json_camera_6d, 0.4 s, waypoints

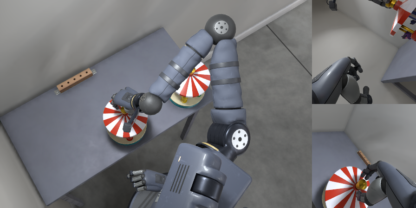R -118 21 1258, -4 35 94, -82 -55 17, 40, tips 15 19 124, 23 74 125, 6 74 125, -10 40 63, -22 39 58. L -88 291 1262, -81 34 48, 59 50 64, 25, tips 16 -19 107, 17 -75 107, 6 -43 74, -10 -40 66, -21 -39 59. Base. Camera 2216, 4 -35 -94
{"right": {"position": [-0.118, 0.021, 1.258], "rotation": [-0.574, 0.760, -0.305, -0.818, -0.549, 0.172], "gripper": 0.040, "thumb": [0.015, 0.019, 0.124], "index": [0.023, 0.074, 0.125], "middle": [0.006, 0.074, 0.125], "ring": [-0.010, 0.040, 0.063], "little": [-0.022, 0.039, 0.058]}, "left": {"position": [-0.088, 0.291, 1.262], "rotation": [0.021, -0.800, 0.600, 0.587, 0.496, 0.640], "gripper": 0.025, "thumb": [0.016, -0.019, 0.107], "index": [0.017, -0.075, 0.107], "middle": [0.006, -0.043, 0.074], "ring": [-0.010, -0.040, 0.066], "little": [-0.021, -0.039, 0.059]}, "base": [0.000, 0.000, 0.000]}

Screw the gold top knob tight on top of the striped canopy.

{"right": {"position": [-0.118, 0.020, 1.257], "rotation": [0.052, 0.935, -0.351, -0.998, 0.035, -0.054], "gripper": 0.040, "thumb": [0.015, 0.019, 0.124], "index": [0.024, 0.074, 0.125], "middle": [0.006, 0.074, 0.125], "ring": [-0.010, 0.040, 0.066], "little": [-0.022, 0.039, 0.058]}, "left": {"position": [-0.088, 0.290, 1.262], "rotation": [0.022, -0.800, 0.600, 0.590, 0.495, 0.638], "gripper": 0.026, "thumb": [0.016, -0.020, 0.107], "index": [0.017, -0.074, 0.107], "middle": [0.006, -0.044, 0.074], "ring": [-0.010, -0.040, 0.066], "little": [-0.021, -0.039, 0.059]}, "base": [0.000, 0.000, -0.001]}
